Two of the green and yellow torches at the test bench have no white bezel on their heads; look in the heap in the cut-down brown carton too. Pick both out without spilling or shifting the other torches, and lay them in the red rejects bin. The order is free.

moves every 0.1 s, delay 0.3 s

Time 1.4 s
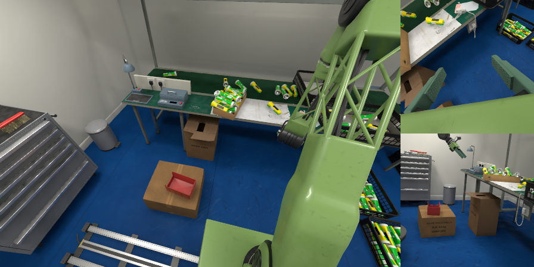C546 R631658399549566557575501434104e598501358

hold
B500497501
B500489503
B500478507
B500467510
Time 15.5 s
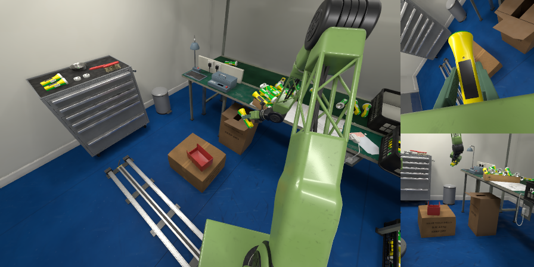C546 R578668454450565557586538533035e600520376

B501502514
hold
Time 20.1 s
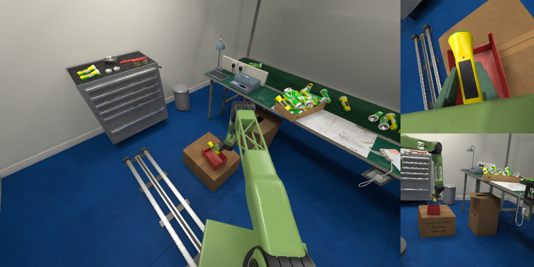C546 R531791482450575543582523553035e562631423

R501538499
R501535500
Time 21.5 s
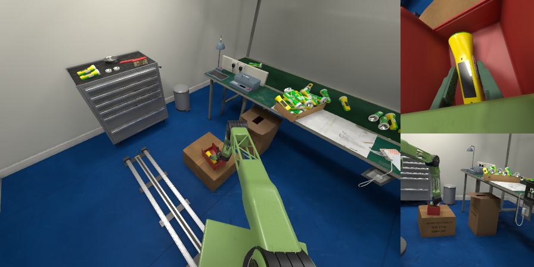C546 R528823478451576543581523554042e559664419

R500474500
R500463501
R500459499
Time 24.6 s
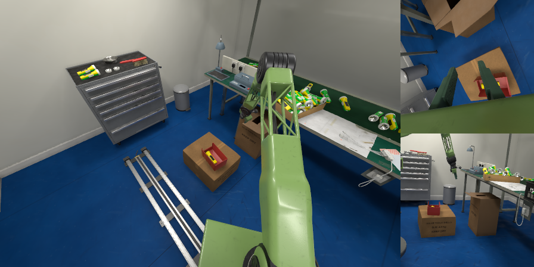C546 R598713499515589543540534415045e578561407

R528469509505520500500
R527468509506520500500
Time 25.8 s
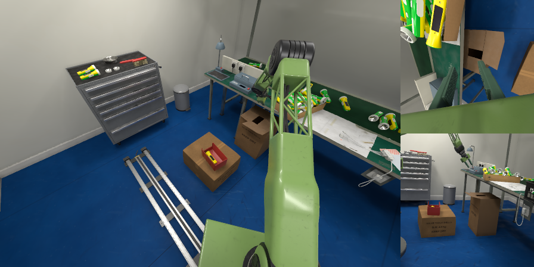C546 R636674510551578537460560431045e586550401

R534498510511518499500
R534500510511518499500
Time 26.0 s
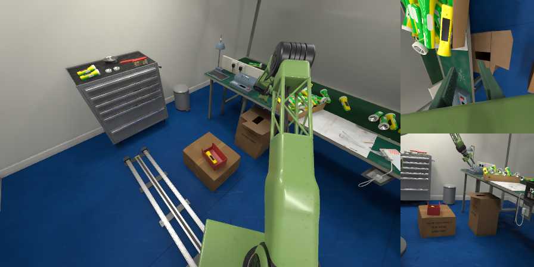C546 R643671512556575535450564442045e588552401

R532501509510516499500
R528503508509514499500
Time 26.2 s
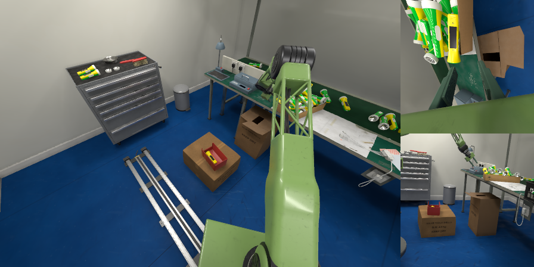C546 R653670515562572532441569459045e592559403

R516502504506508499500
R505500502
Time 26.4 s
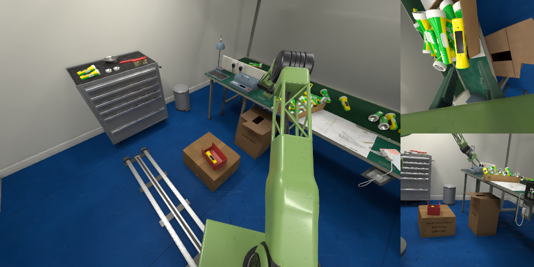C546 R658670516565570530437572469045e593561405

hold
R500501500500500500500
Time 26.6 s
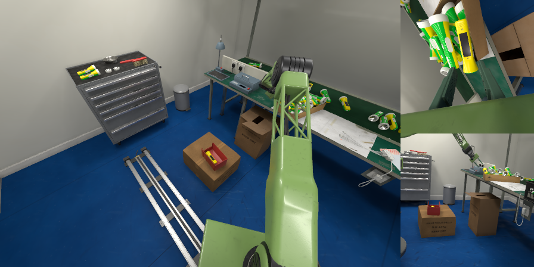C546 R665670518569568527435573481045e596567406

R501502501
R506509504501497504500
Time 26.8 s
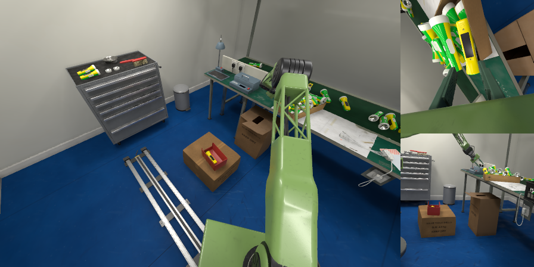C546 R666670519569567527435574484045e596568406

R512518507502493507500
R516519507502493507500
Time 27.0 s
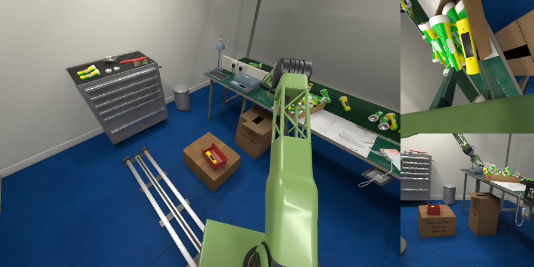C546 R666670518569567527435574484045e596568406

R515517507502495506500
R513516508
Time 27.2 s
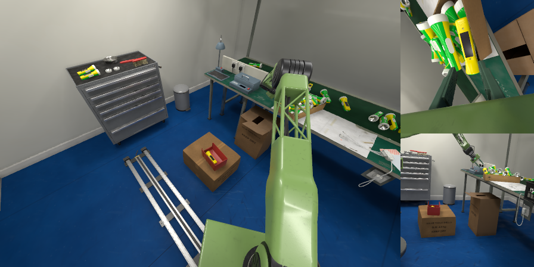C546 R667672519567568528433573483045e598569406

R512515507
R510514507500499500500
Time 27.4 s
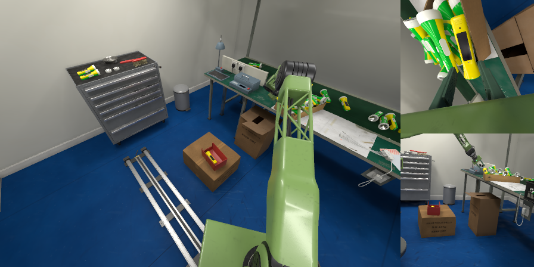C546 R670676521562571533431569481045e602571406

R510510505
R506507503
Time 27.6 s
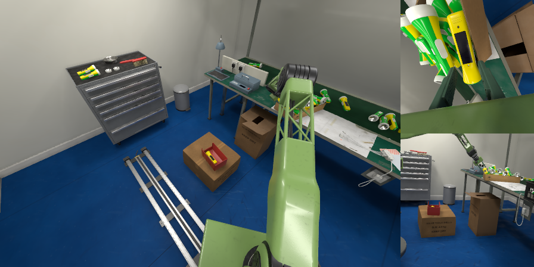C546 R673680523559573535429568480045e605575406

hold
hold
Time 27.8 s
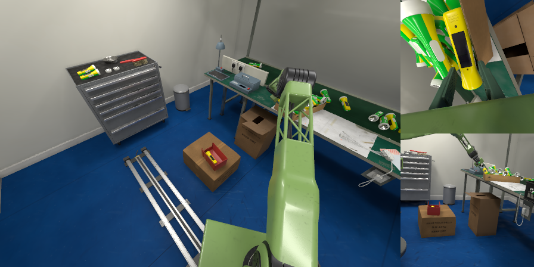C546 R676683524559573535429567480045e606579407

R500500501500500500479
hold
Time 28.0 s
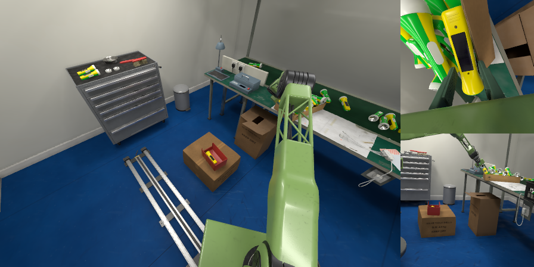C546 R677685525559573535429567479045e607581407

R500500500
hold
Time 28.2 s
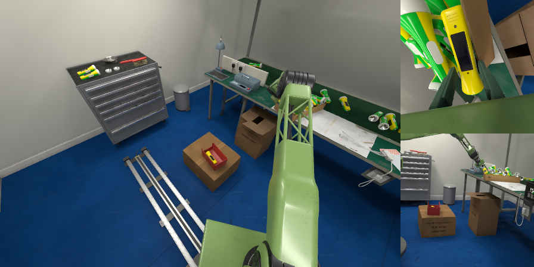C546 R677685525559573535429567480045e607581408

hold
hold
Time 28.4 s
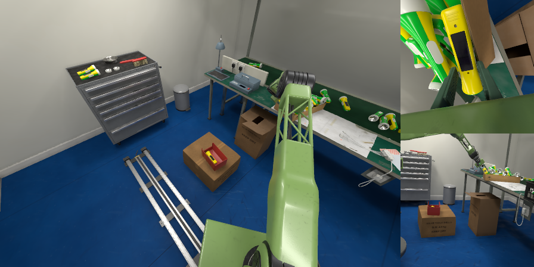C546 R677685525559573535429567479036e607581408

hold
hold
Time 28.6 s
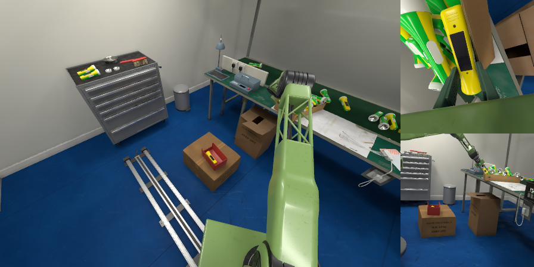C546 R677685525559573535429567479035e607581408

R501489500
R501478500
R499472500
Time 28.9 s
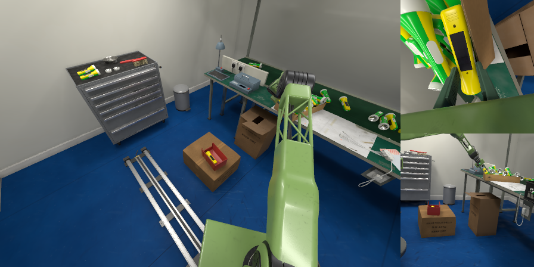C546 R677685525559573535429568479035e607581408

R496475499
R488479494499500501500
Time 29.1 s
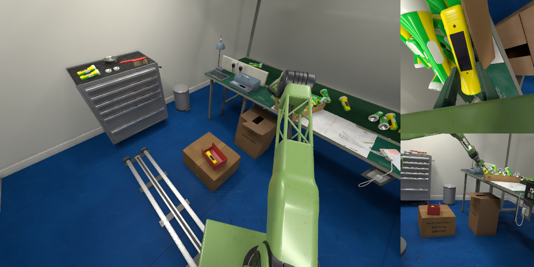C546 R677683525559573535429567479035e607580407

R476481486498499503500
R464487480497499504500
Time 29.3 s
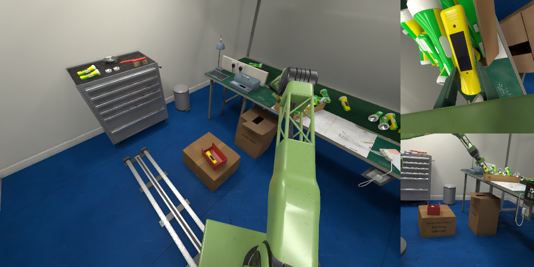C546 R677676525559573535429567480035e607574406

R456490475497499505500
R451494473496498505500
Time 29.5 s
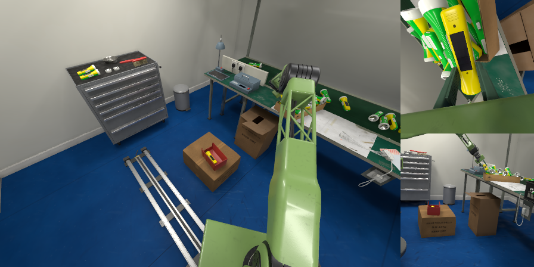C546 R673671523558574535428566479035e604567404

R450498472496498506500
R450507474496499506500
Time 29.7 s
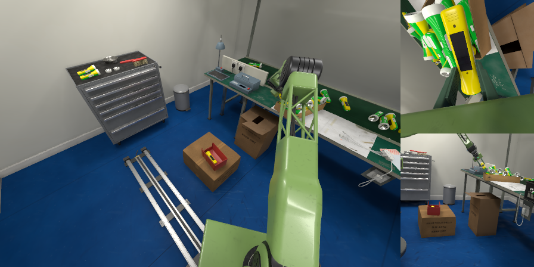C546 R665669518555576534427564477035e599558401

R451516476495498506500
R453525478495498506500
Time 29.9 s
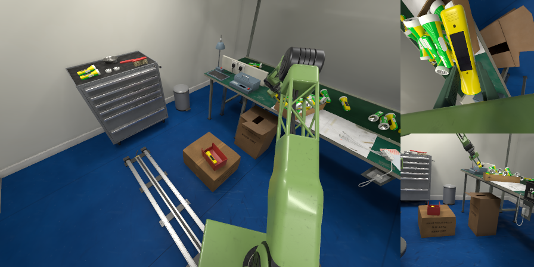C546 R656667514553578533425561475035e597554400

R456531480496499506500
R459536482496499506500
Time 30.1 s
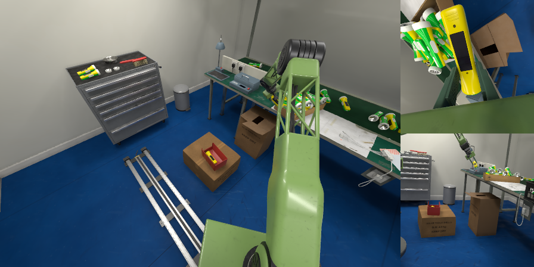C546 R645668508549581532423558473035e592548398

R461539484496498505500
R461540484496498505500
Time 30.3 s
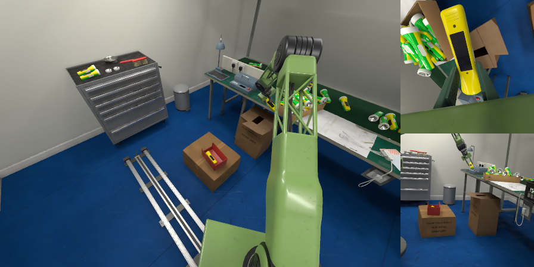C546 R635674503545584530421553469035e587546398

R461540484496498505500
R461540484497498505500
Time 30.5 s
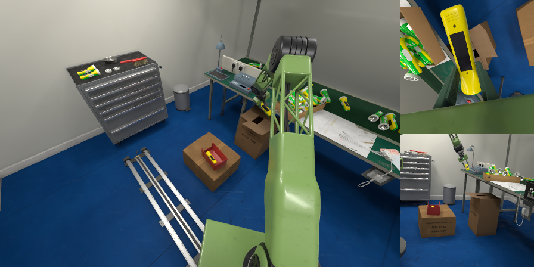C546 R624683499540587528419548467035e582548400

R461539484497498506500
R461538485496498506500
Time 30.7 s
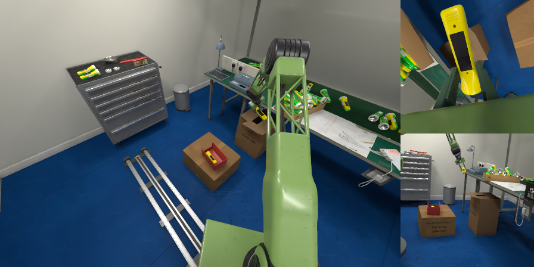C546 R617690496538589526418545465035e580549401

R462539484496499505500
R462538484497499505500
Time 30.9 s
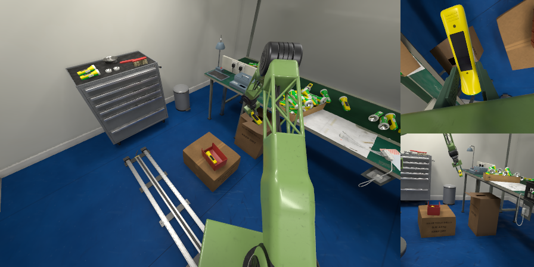C546 R609699492534591525417541463035e576553404

R461538484497498505500
R461539484496498505500
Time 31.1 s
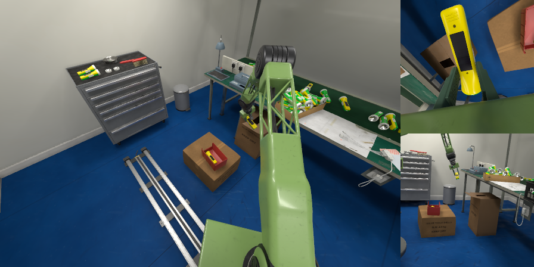C546 R600708489530593523416537460035e573556406

R462538484496498505500
R462538485497498505500
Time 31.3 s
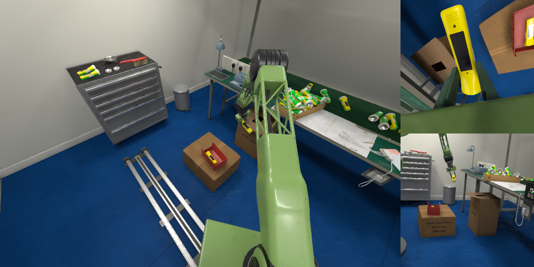C546 R591716486526594521415533459035e569561408

R462538484497498505500
R462540484497498506500
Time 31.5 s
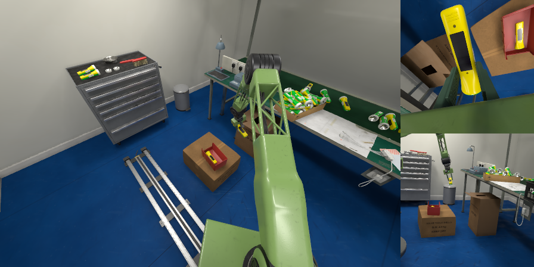C546 R583725482522596518414528457035e564565411

R463540484496498506500
R464540485496498505500
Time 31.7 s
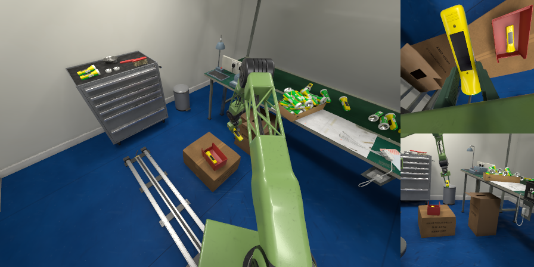C546 R574733479519597516414524455035e560571413

R465541485497499505500
R466542486497499505500
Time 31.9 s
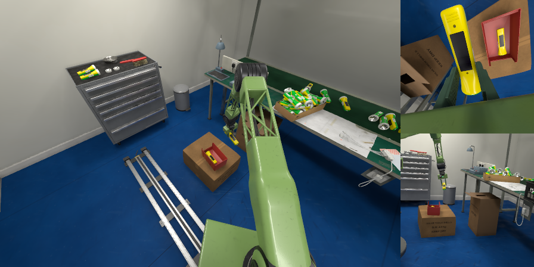C546 R566742476514598514414520453035e556577415

R466543487497498505500
R467543487497498505500
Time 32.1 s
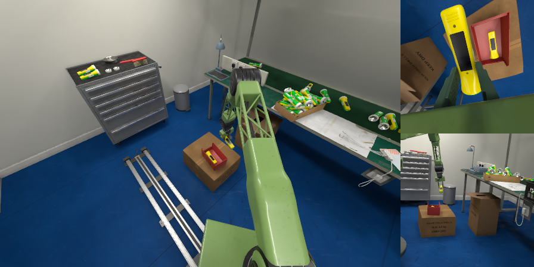C546 R558751472511599511414515451035e552583417

R469542487497498505500
R474535489497499505500
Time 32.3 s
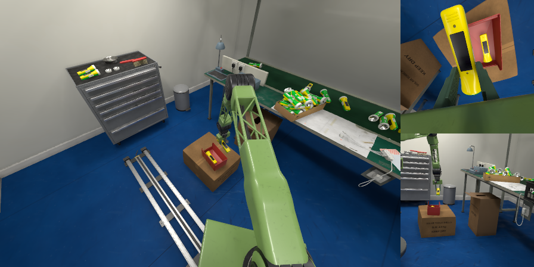C546 R550760469507599509414510450035e547591419

R481526492498499504500
R490514495
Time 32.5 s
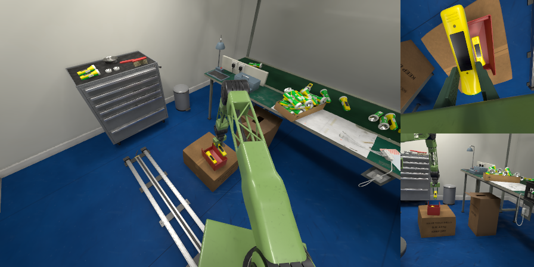C546 R542770466503600507414506449035e543599420

hold
R500500500
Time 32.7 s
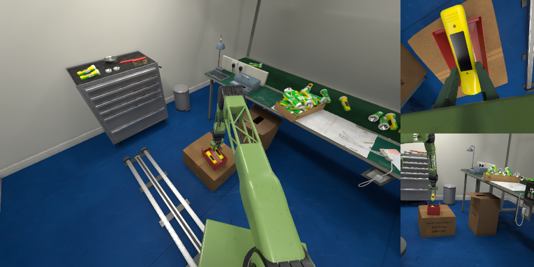C546 R537778464500600504415502448035e540607421

hold
hold
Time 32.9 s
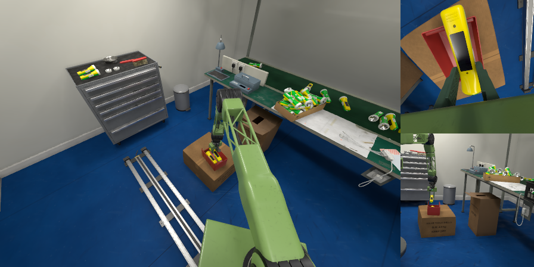C546 R534782463498600504415500447035e539610421

hold
R505505509
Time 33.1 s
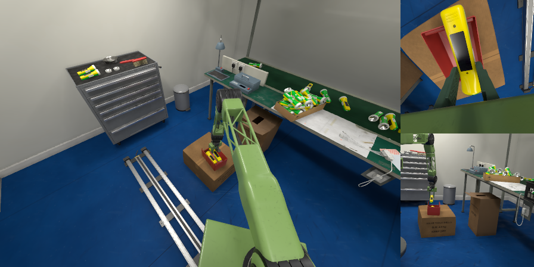C546 R534782463498600504415500447035e539610421

R511511520
R515518528
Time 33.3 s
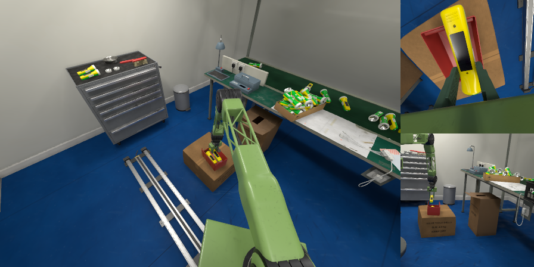C546 R534782463498600504415500447035e539610421

R516521532
R513528524
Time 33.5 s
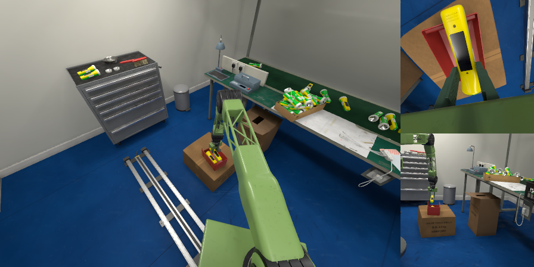C546 R536784466498600504415500447035e540612422

R508533513
R503536506
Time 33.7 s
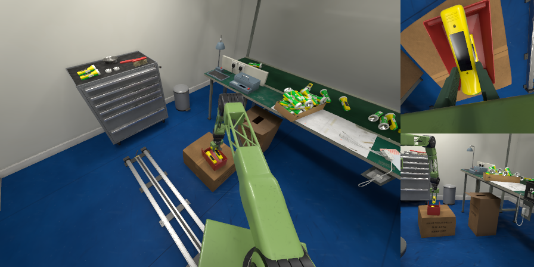C546 R539788472498600503415500447035e543618422

R501536502
R500533500
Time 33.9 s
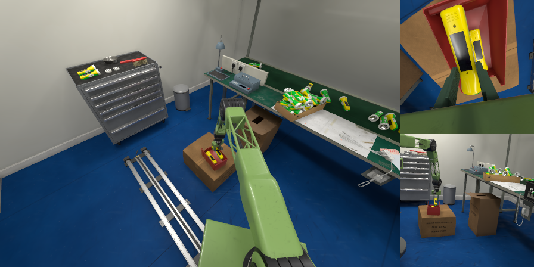C546 R541795477498600503415500447035e545626423

R500529499
R500523500
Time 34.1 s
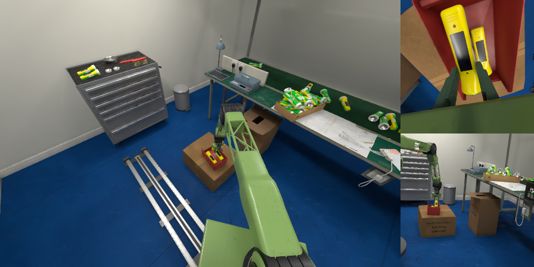C546 R542803478498600503415500447035e546635423

R500519500
R499516500
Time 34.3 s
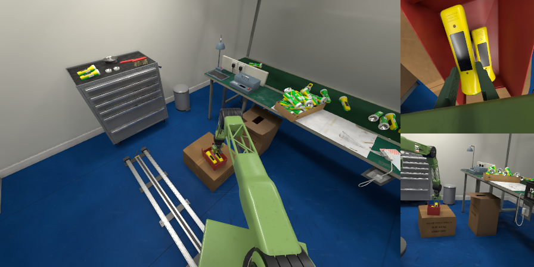C546 R542810478498600503415500447035e546642422

R499514499
R500507500
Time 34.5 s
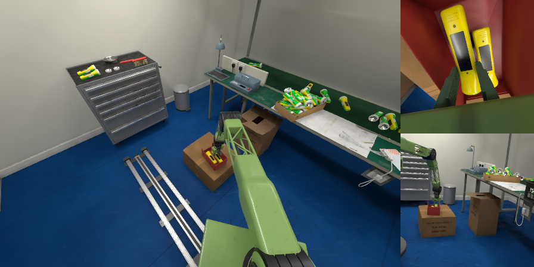C546 R542815478498600504415500447035e546648422

hold
hold
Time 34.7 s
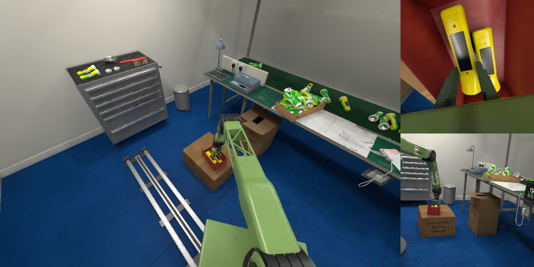C546 R542818477498600504415500447035e546652421

R500500500
R500500500500500500510
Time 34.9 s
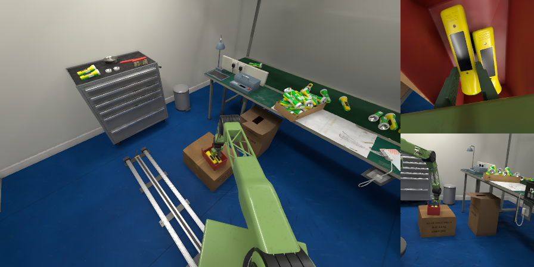C546 R542820478498600504415500447035e546654421

R500500500500500500507
hold
hold
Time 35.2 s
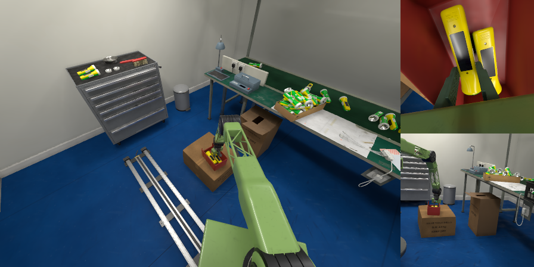C546 R542820478498600504415500447035e546654421

R500498500
R500489500
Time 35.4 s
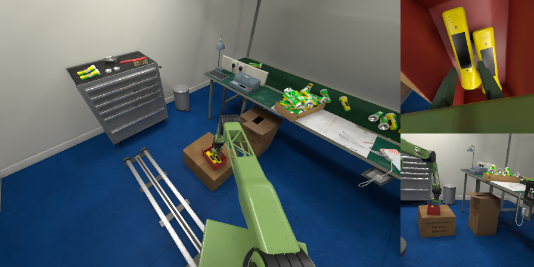C546 R542820478498600504415500447042e546654421

R500477500
R500467500
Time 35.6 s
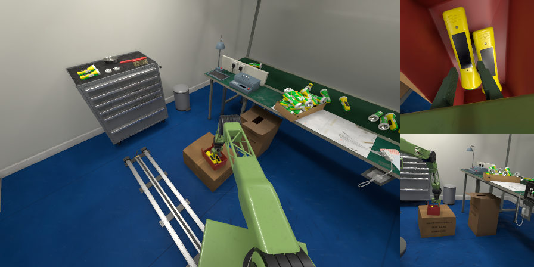C546 R542819478498600504415500447042e546654421

R500462500
R500456500
